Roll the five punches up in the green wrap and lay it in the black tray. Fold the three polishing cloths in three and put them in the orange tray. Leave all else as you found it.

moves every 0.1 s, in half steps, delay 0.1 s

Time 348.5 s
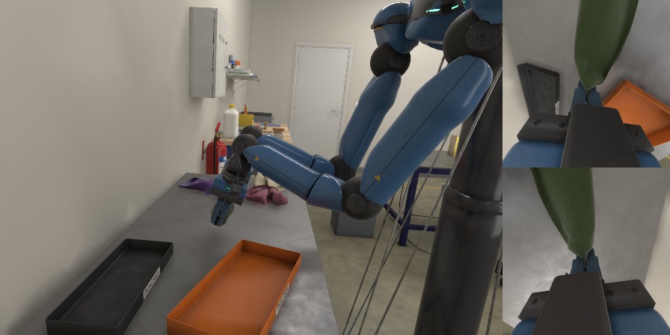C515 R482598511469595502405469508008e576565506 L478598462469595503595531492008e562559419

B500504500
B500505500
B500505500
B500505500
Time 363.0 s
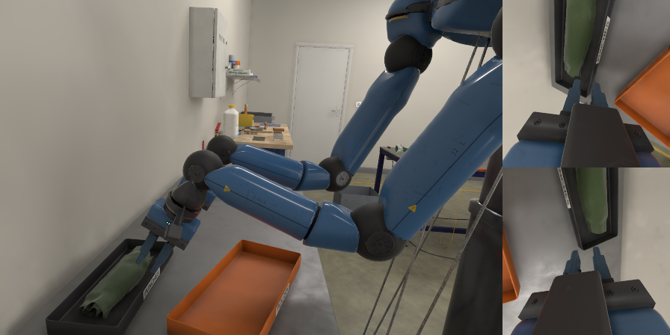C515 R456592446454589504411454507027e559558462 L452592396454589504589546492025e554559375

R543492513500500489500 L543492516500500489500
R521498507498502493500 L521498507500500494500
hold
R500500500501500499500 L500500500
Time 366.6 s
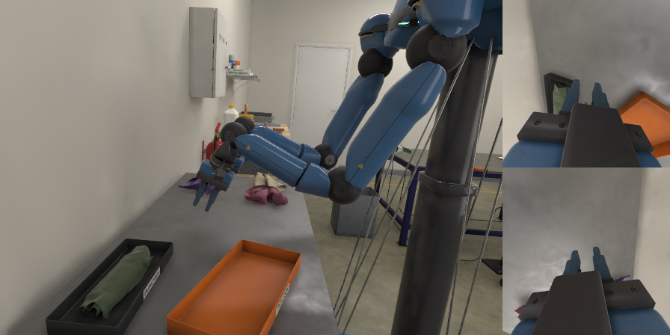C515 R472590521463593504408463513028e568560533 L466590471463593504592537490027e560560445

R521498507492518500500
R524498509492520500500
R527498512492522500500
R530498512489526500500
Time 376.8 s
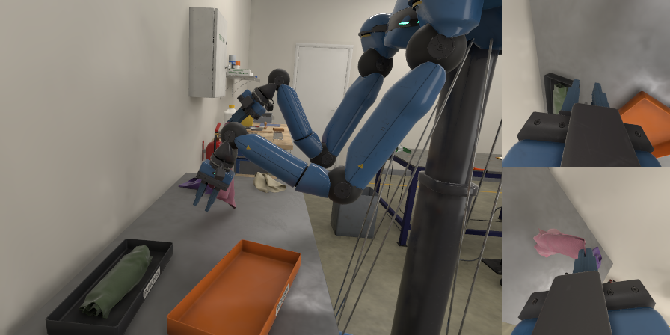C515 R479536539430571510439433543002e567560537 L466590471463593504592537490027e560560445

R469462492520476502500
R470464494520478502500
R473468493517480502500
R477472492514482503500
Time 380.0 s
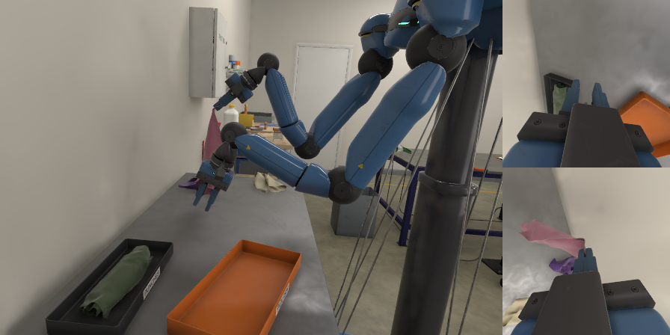C515 R468522536426567505433426506002e552551536 L466590471463593504592537490027e560560445

hold
hold
hold
hold
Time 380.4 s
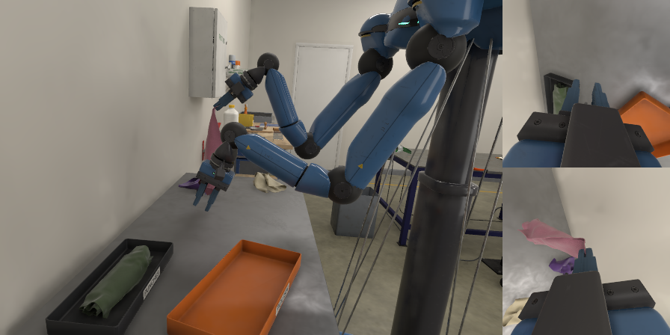C515 R468522536426567505433426506002e552551536 L466590471463593504592537490027e560560445

hold
hold
hold
hold
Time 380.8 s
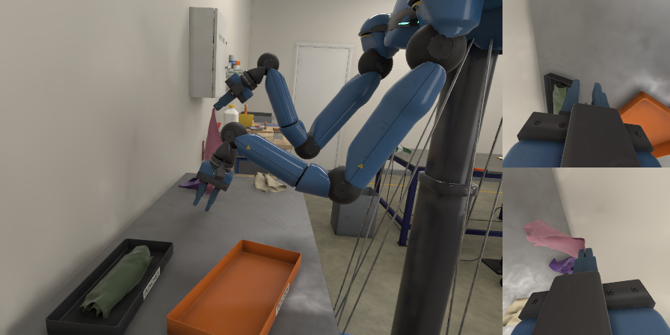C515 R468522536426567505433426506002e552551536 L466590471463593504592537490027e560560445

hold
L502488510504502499517
L506472523508502497500
L509454537514504494500
L512442551520506491500
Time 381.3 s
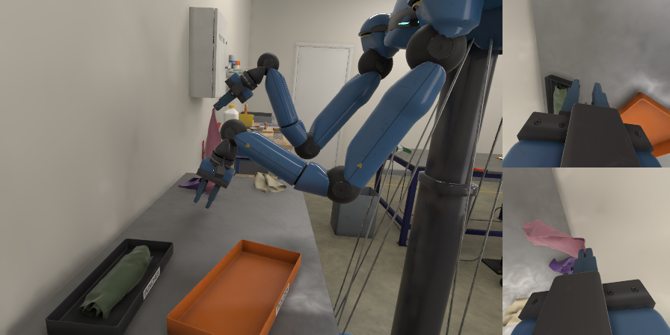C515 R468522536426567505433426506002e552551536 L467586474464593508593536490034e558559446

L512434559525506488500
L515430562528508488500
L514436561527508490500
L512446556527508490500
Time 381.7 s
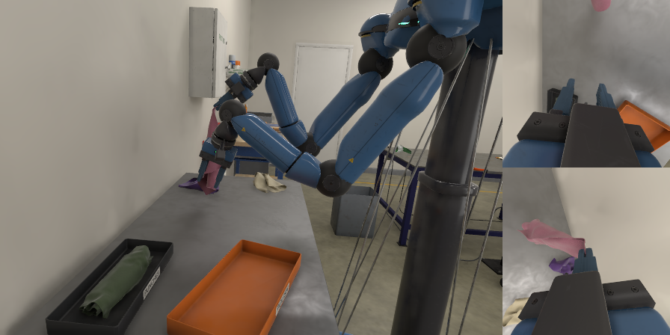C515 R468522536426567505433426506002e552551536 L469573485471593525595531492044e553556448

L512456551527508490500
L511464546527506490500
L511470546527506490500
L511470546528506491500
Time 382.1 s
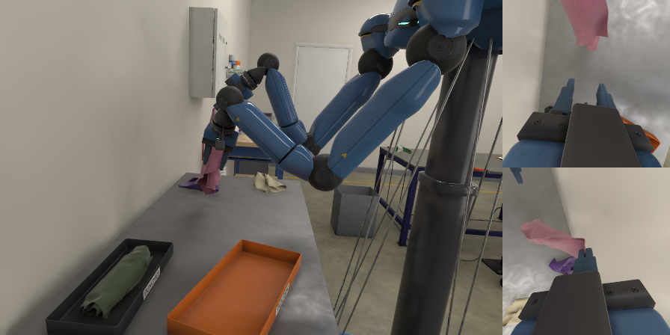C515 R468522536426567505433426506002e552552536 L472563497480588544596526492044e548553450

L509470545528506491500
L511474541528506491500
L509478537525506494500
L508482530520506494500
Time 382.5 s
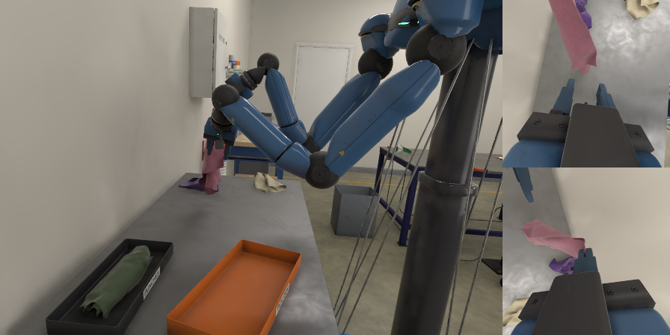C515 R468522536426567505433426506002e552551536 L474557507489578562598520493044e546552449

L506484523515504495500
L503490514511502497500
L502496507
hold
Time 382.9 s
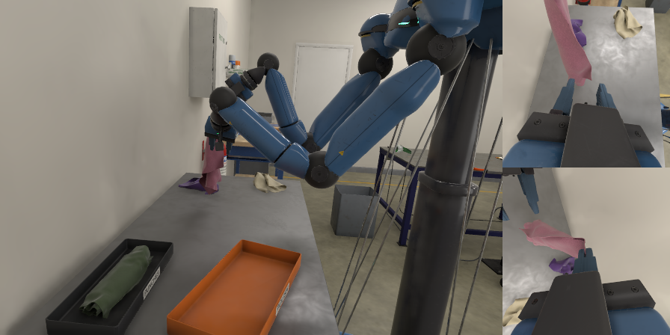C515 R468522536426567505433426506002e552551536 L475554512493570571598518492044e546552449

hold
hold
hold
hold
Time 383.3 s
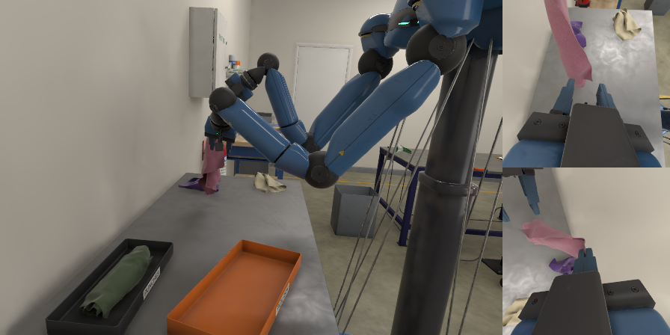C515 R468522536426567505433426506002e552551536 L475554512493570571598518492044e546552449

hold
hold
hold
L501500501500498503500
L503502503500494506500
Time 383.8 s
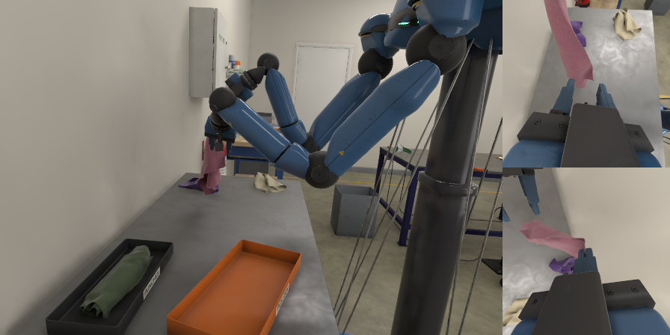C515 R468522536426567505433426506002e552551536 L475554512493570571598518492044e546552449

L507504504497490511500
L509508505496486516500
L511510508496480518500
L513512510495478523500
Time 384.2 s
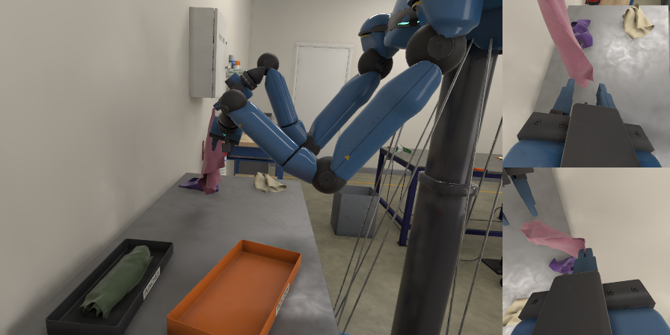C515 R468522536426567505433426506002e552551536 L477556513477570568596529503044e554556449

L514512511493476524500
L514512511493474527500
L514512511493474527500
L514514511493474527500
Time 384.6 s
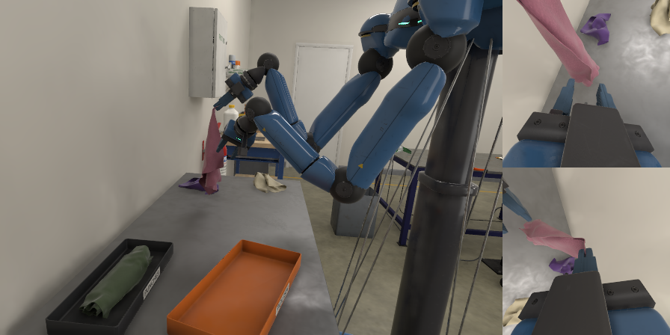C515 R468522536426567505433426506002e552551536 L480558516455567559588545516044e564561450

L514514511495474526500
L516514510495476523500
L513514510496480521500
L512514511496484518500
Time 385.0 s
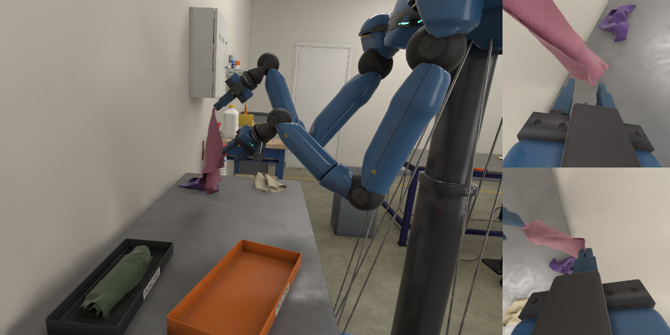C515 R468522536426567505433426506002e552551536 L483561518434559546574561529044e576565448

L509516511496488513500
L503514511497492509500
L496518513
L489520514
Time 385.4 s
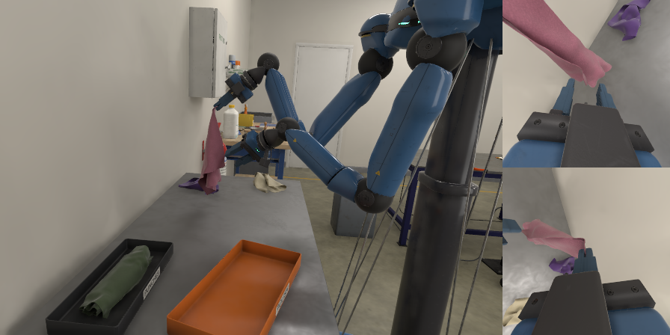C515 R468522536426567505433426506002e552551536 L484565520425553539566568533044e581566448

L479520513
L472520515
L469518515
L469516512
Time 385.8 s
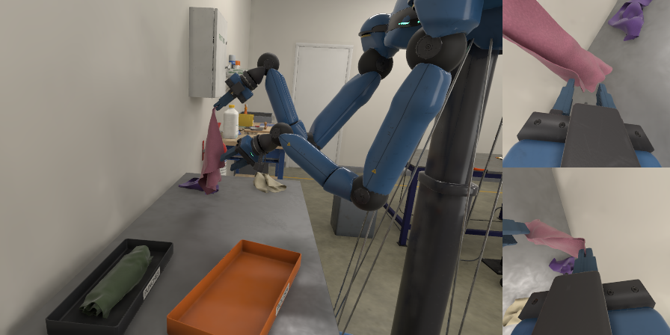C515 R468522536426567505433426506002e552551536 L478570524425553539566568533044e578565450

L475512509
L485508507
hold
L497500500
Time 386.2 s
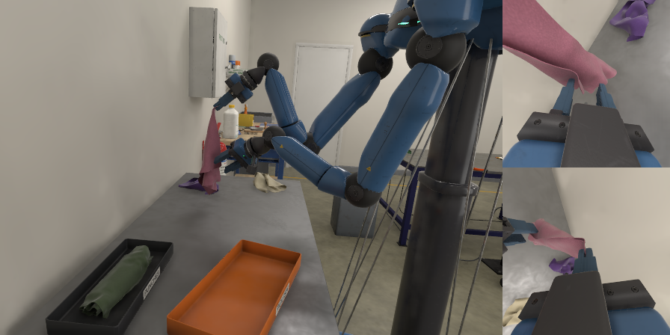C515 R468522536426567505433426506002e552551536 L474572526425553539566568533044e575564452

hold
hold
hold
hold
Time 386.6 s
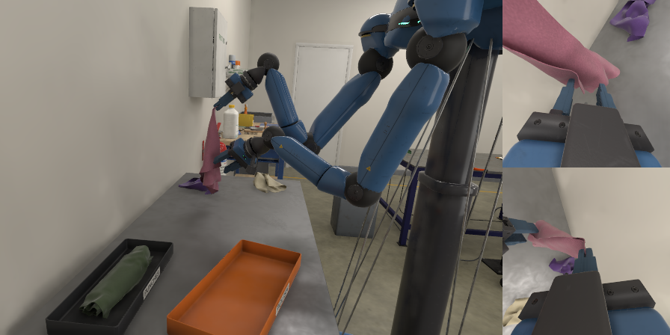C515 R468522536426567505433426506002e552551536 L474572526425553540566568533044e575564452

hold
hold
hold
hold
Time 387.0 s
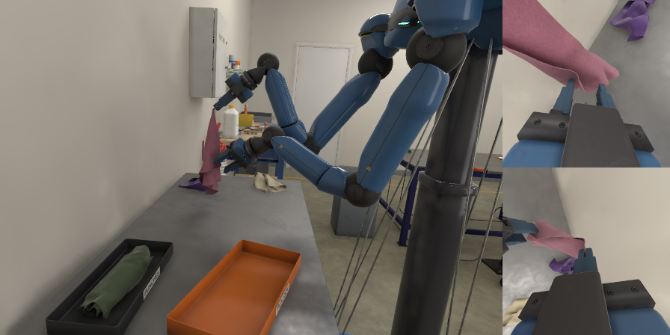C515 R468522536426567505433426506002e552551536 L474572526425553540566568533044e575564452

hold
hold
hold
hold
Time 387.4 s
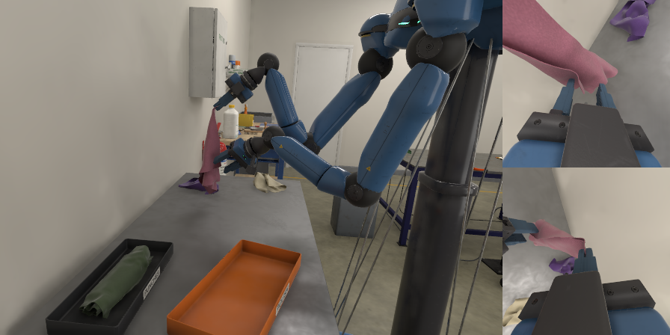C515 R468522536426567505433426506002e552551536 L474572526425553540566568533044e575564452

hold
hold
hold
hold
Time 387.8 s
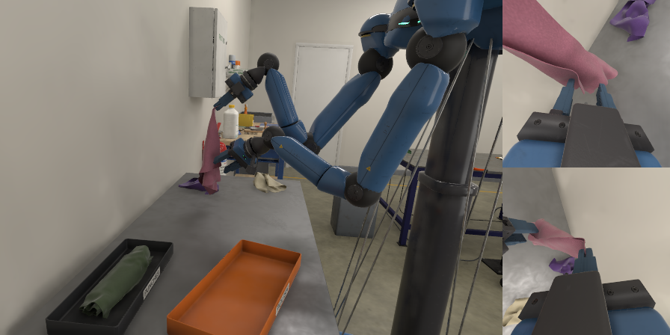C515 R468522536426567505433426506002e552551536 L474572526425553540566568533044e575564452

hold
hold
hold
hold
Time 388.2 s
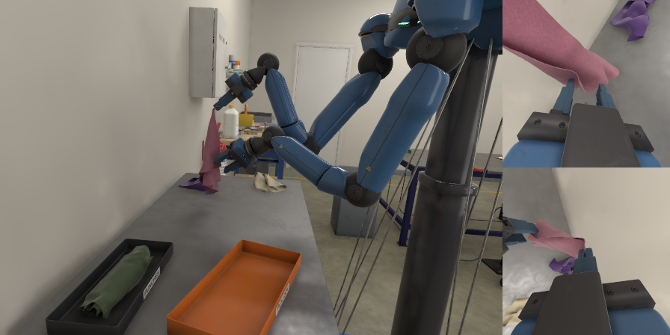C515 R468522536426567505433426506002e552551536 L474572526425553539566568533044e575564452

hold
L501498501500500500476
hold
L500500500
L497502500501500501500
L496502501
L494502503
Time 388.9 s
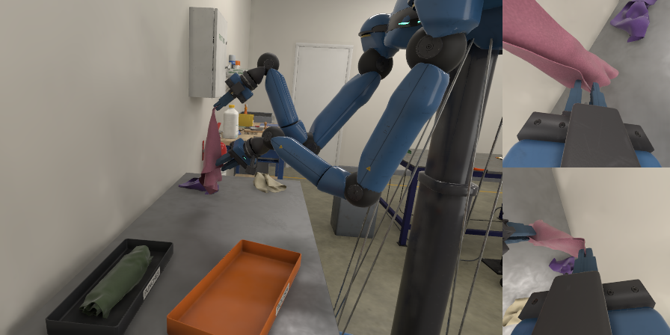C515 R468522536426567505433426506002e552551536 L473572526425553540565568534020e575564452

L494502503
L496504501
L497502500
hold
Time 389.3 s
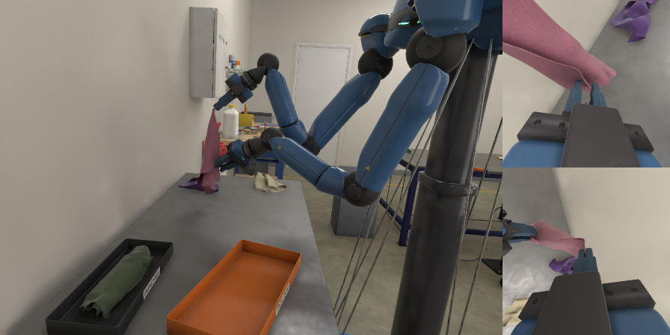C515 R468522536426567505433426506002e552551536 L472573526425553540565568534020e574564453

hold
hold
hold
hold
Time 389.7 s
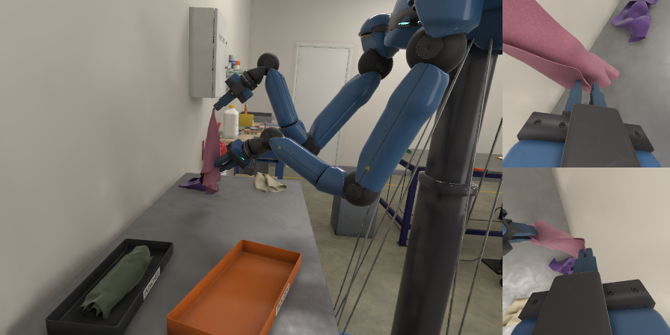C515 R468522536426567505433426506002e552551536 L472573526425553540565568534020e574564453

hold
hold
hold
hold
hold
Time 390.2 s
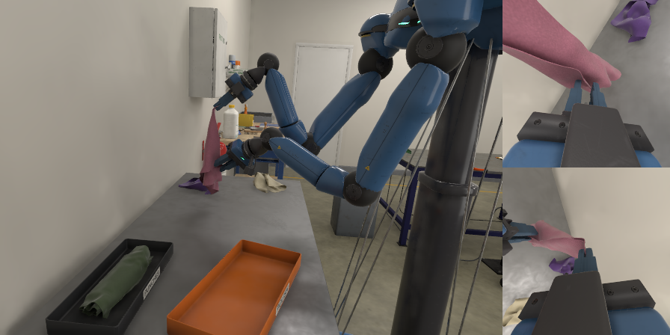C515 R468522536426567505433426506002e552551536 L472573526425553540565568534020e574564453

hold
hold
hold
hold
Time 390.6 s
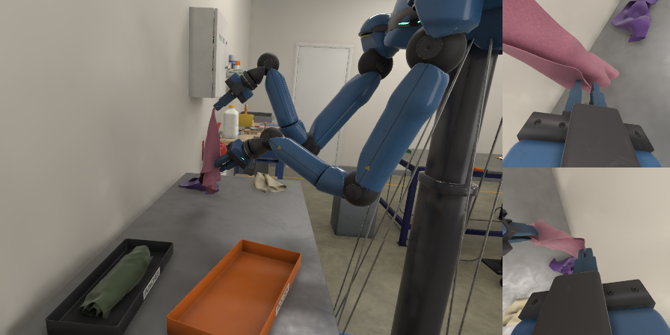C515 R468522536426567505433426506002e552551536 L472573526425553540565568534020e574564453

hold
hold
hold
L500500500500500500490
L500500500500500500490
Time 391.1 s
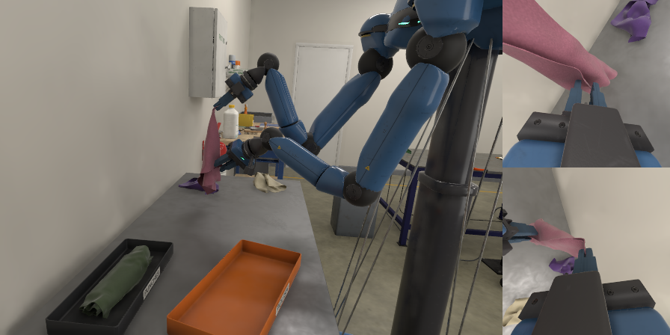C515 R468522536426567505433426506002e552551536 L472573526425553540565568534020e574564453

L500498500500500500490
hold
hold
L500500500500500500495
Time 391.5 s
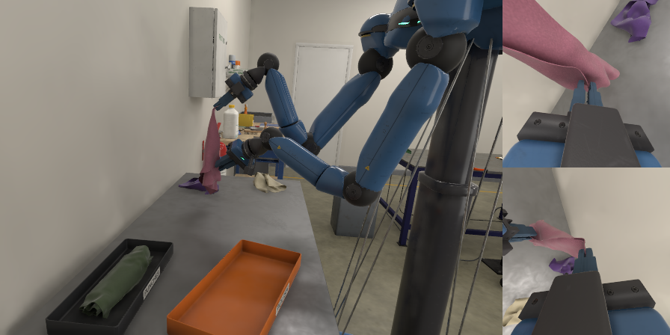C515 R468522536426567505433426506002e552551536 L472573526425553540565568534010e574564453

L500500500500500500495
L500500500500500500495
hold
hold
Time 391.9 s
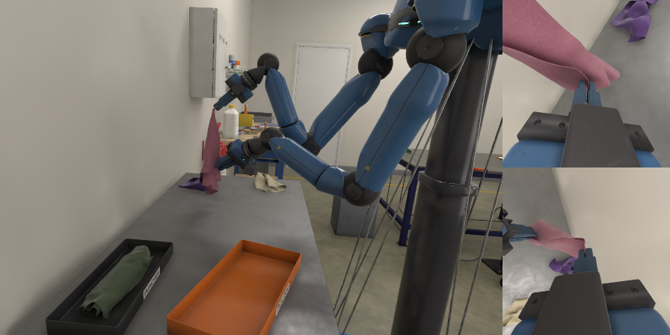C515 R468522536426567505433426506002e552551536 L472573526425553540565568534002e574564453

hold
hold
hold
hold
hold
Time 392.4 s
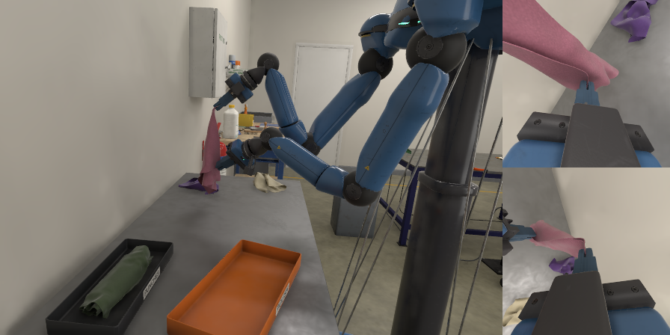C515 R468522536426567505433426506002e552551536 L472573526425553540565568534002e574564453

hold
hold
hold
hold
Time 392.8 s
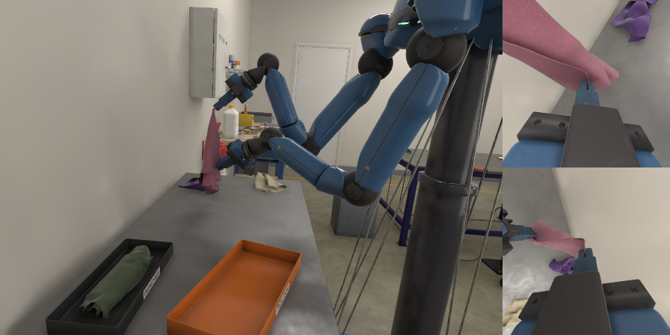C515 R468522536426567505433426506002e552551536 L472573526425553540565568534002e574564453

hold
hold
hold
hold
hold
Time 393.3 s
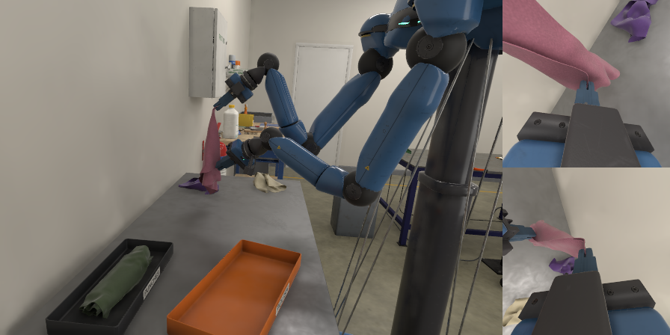C515 R468522536426567505433426506002e552551536 L472573526425553540565568534002e574564453

hold
hold
hold
hold
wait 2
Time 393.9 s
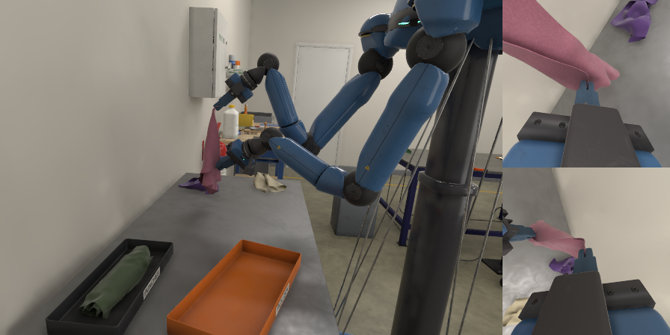C515 R468522536426567505433426506002e552551536 L472573526425553540565568534002e574564453

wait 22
R500502500501500499500 L500494489497506500500
R500506500 L497490475494512497500
R500508500501500499500 L492484456491520497500
R499512499 L490478444489524497500
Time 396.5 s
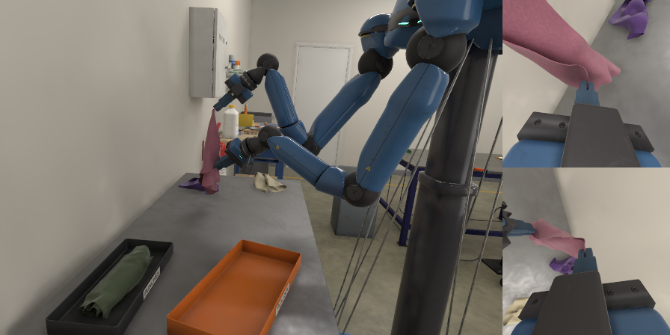C515 R468523536426567506433426506002e552552536 L471571523428555543568568527002e574564451

R499514499501500499500 L490476441487522496500
R500514500 L488474444486516497500
R500514500500500497500 L488472449483508498500
R500514500501500496500 L489470454483500498500
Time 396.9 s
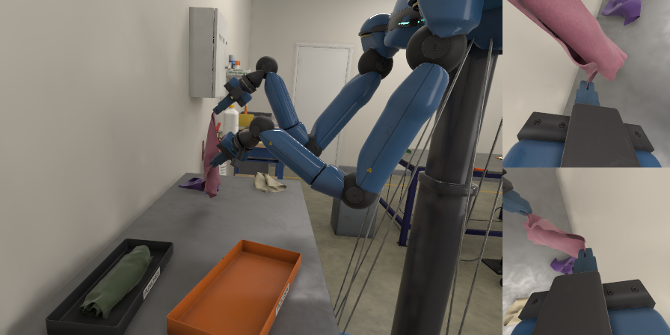C515 R467526535427568506432427505002e554553536 L469566510436561547572569510002e571564448

R500514500 L489468456483496500500
R500512500500500497500 L489468459482494499500
R499512501499500496500 L489464459480492500500
R499514501 L489462462480490500500
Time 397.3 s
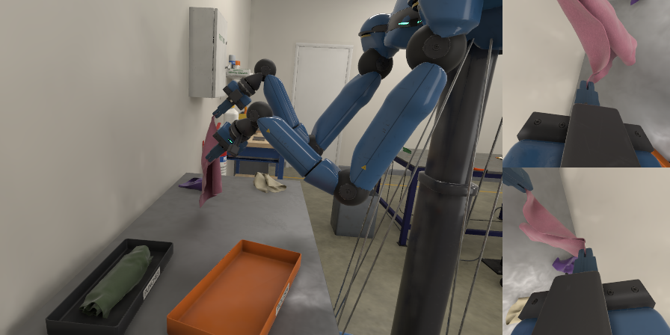C515 R467529536429570506430429505002e555553536 L466559501435567536572569503002e566562449

R497514500500500497500 L489464465482490499500
R499514499501500496500 L491462466482492499500
R500516500501500496500 L491456469482492499500
R500518500499500496500 L491452469482490499500
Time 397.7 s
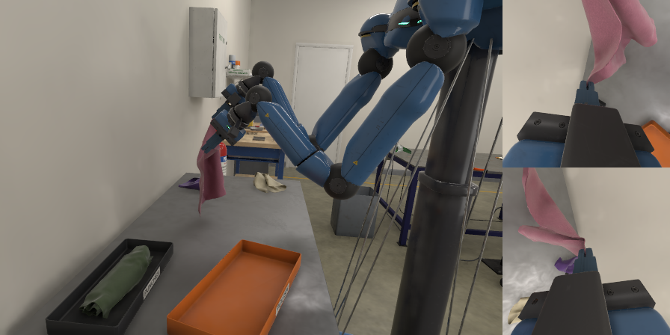C515 R467533536431572506428431505002e555554536 L464551493433571522572569498002e560559451

R499518501499500496500 L492448470483490498500
R499516501501500496500 L492450473483490498500
R497512500500500497500 L494460480487492499500
R499508499 L497472486491494497500
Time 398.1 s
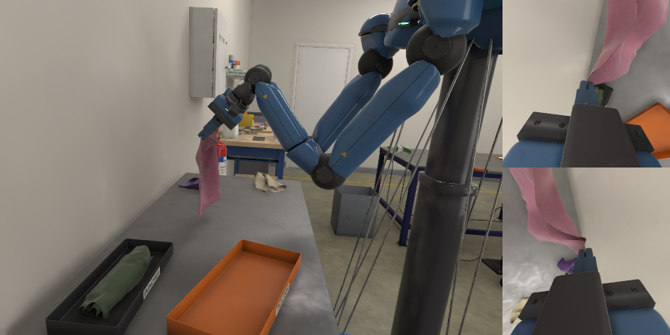C515 R466536536433574506426433506002e556554537 L462540487433574509574568494002e552554456

R500504500 L498484493
hold
hold
hold
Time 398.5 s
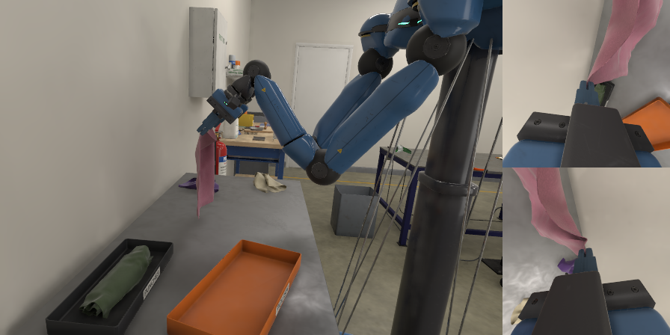C515 R466537536433574506426433506002e557555537 L462537485434575505574566494002e549552457

hold
hold
hold
hold
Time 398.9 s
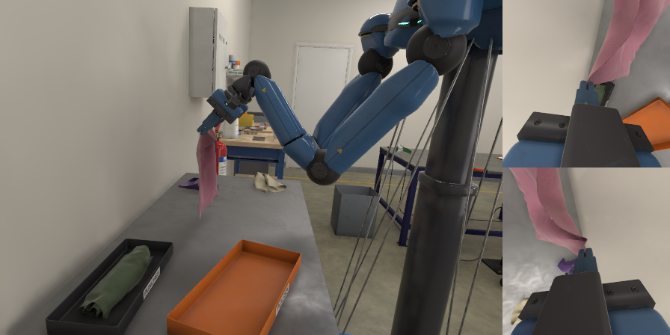C515 R466537536433574506426433506002e557555537 L462537485434575505574567494002e549552457

hold
hold
hold
hold
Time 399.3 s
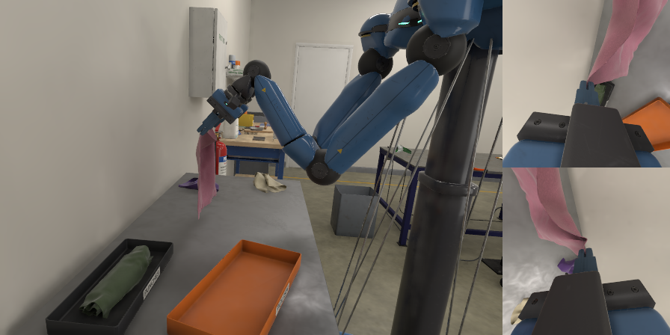C515 R466537536433574506426433506002e557555537 L462537485434575505574567494002e549552457

hold
hold
hold
hold
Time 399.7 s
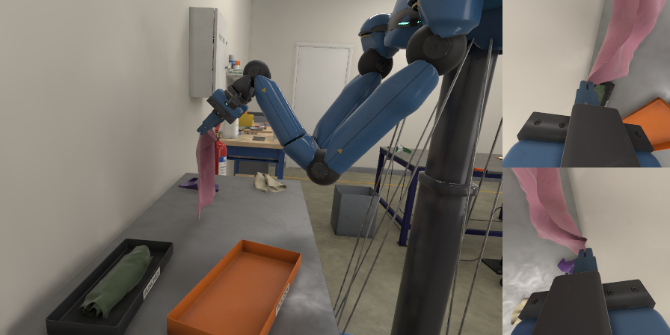C515 R466537536433574506426433506002e557555537 L462537485434575505574567494002e549552457

hold
hold
hold
hold
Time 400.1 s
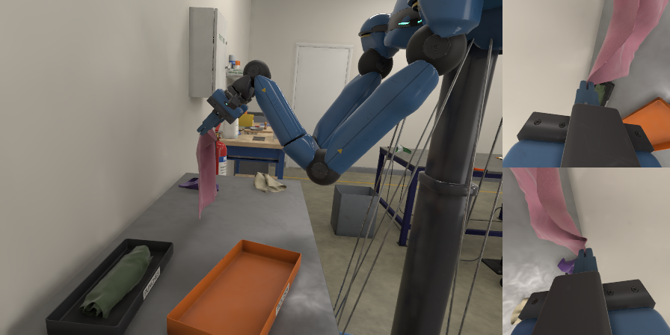C515 R466537536433574506426433506002e557555537 L462537485434575505574567494002e549552457

hold
hold
hold
hold
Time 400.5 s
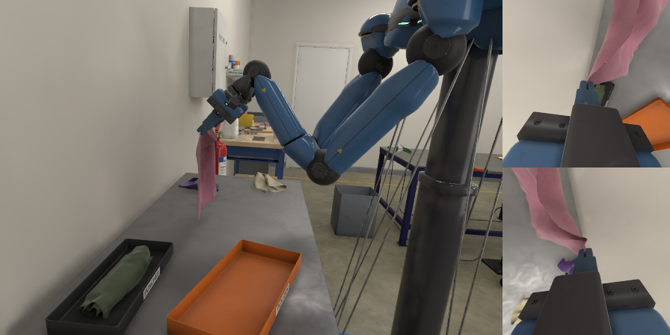C515 R466537536433574506426433506002e557555537 L462537485434575505574567494002e549552457

hold
hold
hold
R501504504501500499500 L500504494
R502510507500500497500 L498510490
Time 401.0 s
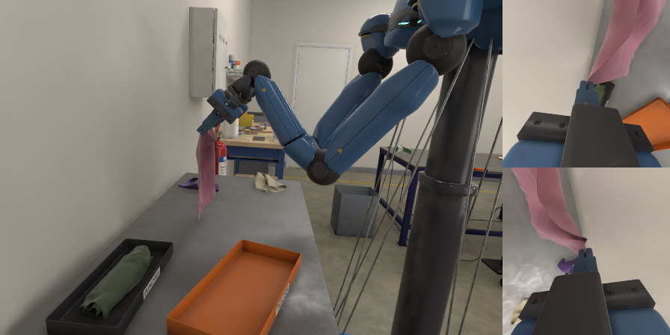C515 R466538536433574506426433506002e557555537 L462538485434575505574567494002e550552457

R502518510499500496500 L497518486500500497500
R502524513500498494500 L498526484499500496500
R502528513 L500528486
R502530510500500497500 L500528489
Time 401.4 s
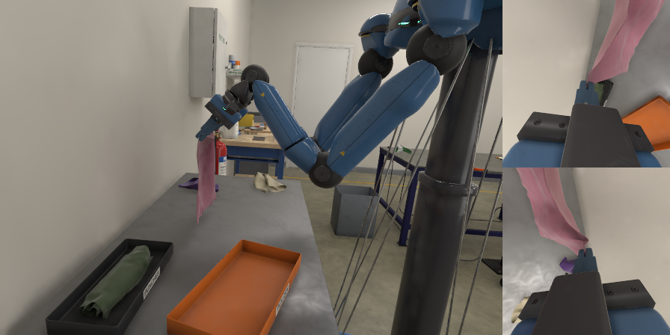C515 R466542538436576505424435506002e558555538 L461542482435576505576565494002e551553455

R506530506 L504530493
R510530501 L508532497
R518534498 L517534500
R524536498 L523536500
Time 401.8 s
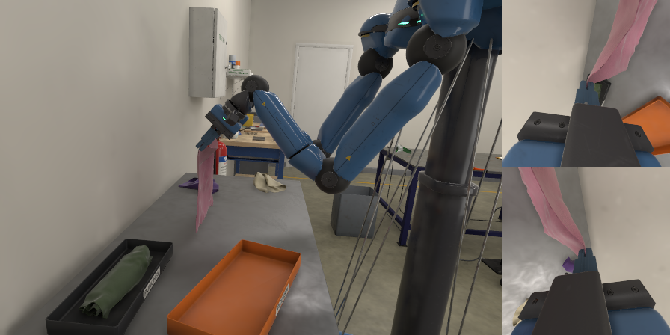C515 R467549539436577506423436506002e562558539 L462549481435576505576565494002e555556453

R527540498 L527540498
R528540497 L528540497
R531542497 L531542497
R534544499 L532544498
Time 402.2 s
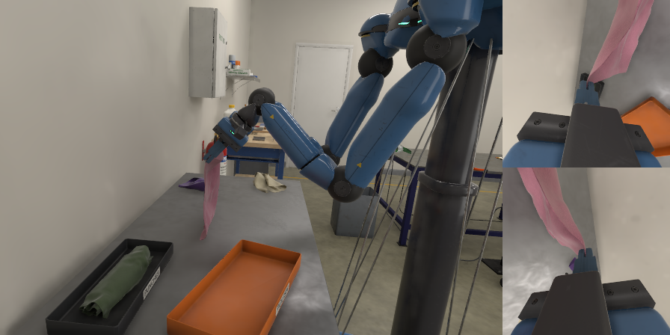C515 R474559539436577506423436506002e574563539 L469559480435576505576565494002e565562449

R538546498 L538548498
R542548496 L541548498
R545548496 L545548496
R548548496 L547550495
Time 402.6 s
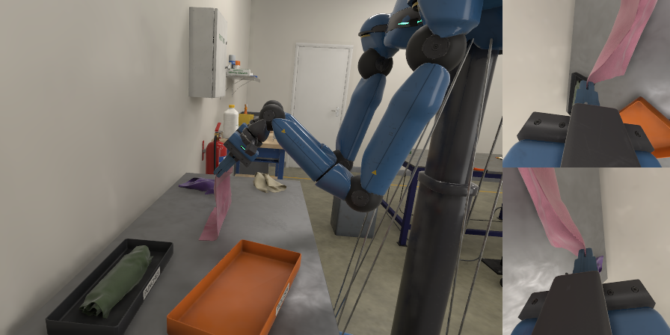C515 R482568538436577506423436506002e584566539 L477568480435576505576565494002e574565445

R548548496 L547550495500502497500
R548548496 L547548498
R547548498 L547546498500500500500
R547546498 L548546496
